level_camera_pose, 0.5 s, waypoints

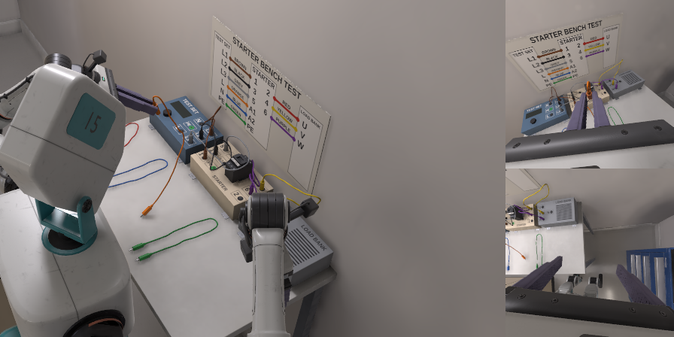R 115 904 669, 11 96 26, 39 20 -90, 128. L -180 922 1193, 80 54 25, 30 0 -95, 13. Base. Camera 1309, 7 68 73, 100 -10 0
R529726417511596526539520410128 L455731548580554525530500405013 B500500500

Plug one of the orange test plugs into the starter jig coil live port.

L491755573571567522530500405000
